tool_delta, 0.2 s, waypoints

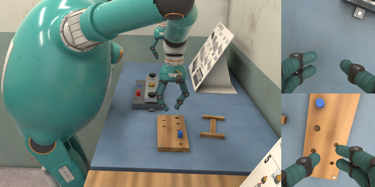R 110 437 1092, -1 100 1, -98 -1 -20, 22, tips 0 -20 146, 12 19 146, -12 19 147. L 113 415 1697, 0 100 0, -97 0 -23, 34, tips 0 26 145, 12 -24 146, -12 -25 146. Base. Camera 533, 1 34 94, 100 -2 0

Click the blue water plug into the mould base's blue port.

R560491507501501519499t500500500i500500500m500500500 L500500500500500500501t500500499i500500500m500500500 B500500500
